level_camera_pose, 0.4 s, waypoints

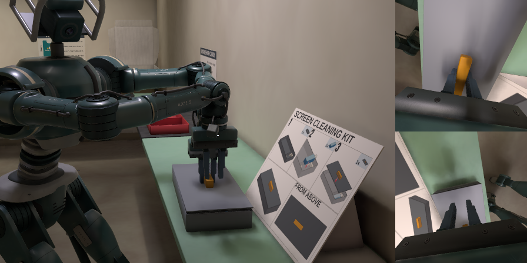R 42 382 1125, 0 100 0, -99 0 -15, 24. L 30 459 1306, 0 100 1, 99 0 15, 22. Base. Camera 532, 0 23 97, 100 0 0
R511595531500600500401500485024 L507615577500600501599500515022 B500500500

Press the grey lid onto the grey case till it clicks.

L507617577500600501599500515000
